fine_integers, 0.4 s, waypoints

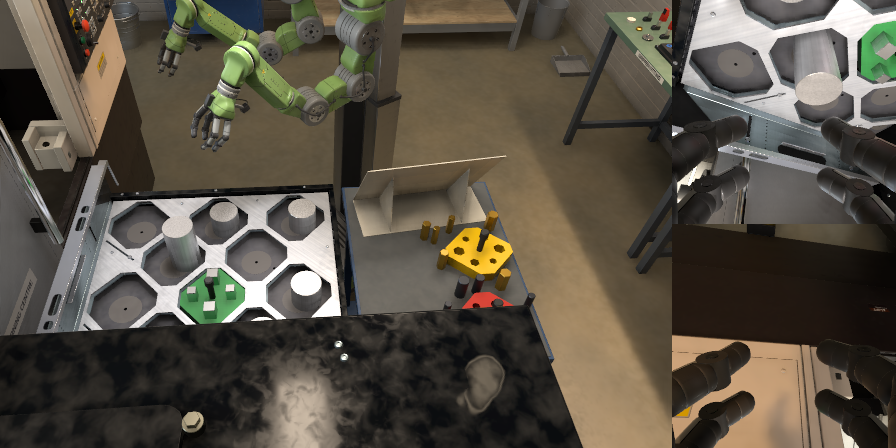R 510 -403 214, 48 -17 -86, 34 94 0, 41, tips 18 -28 146, 18 29 146, -18 28 146, -18 -28 146. L 615 199 326, 56 1 -83, 0 100 1, 46, tips 19 31 147, 18 -31 146, -18 -31 147, -18 31 146. Base. Camera 1015 1401 1302, -40 -55 -73, -83 56 2
51026,-40257,21450,4594,25742,-1199,4098,1826,-2840,14629,1842,2857,14627,-1842,2843,14639,-1842,-2833,14646,61497,19947,32562,49,25435,120,4589,1870,3068,14667,1842,-3120,14642,-1842,-3100,14659,-1842,3083,14633,0,0,0

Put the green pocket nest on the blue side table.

50963,-40223,21487,4590,25732,-1215,4075,1826,-2846,14627,1842,2862,14622,-1842,2872,14615,-1842,-2873,14622,61430,19983,32582,44,25429,99,4643,1870,3068,14672,1842,-3129,14635,-1842,-3108,14653,-1842,3106,14634,5837,-3186,0
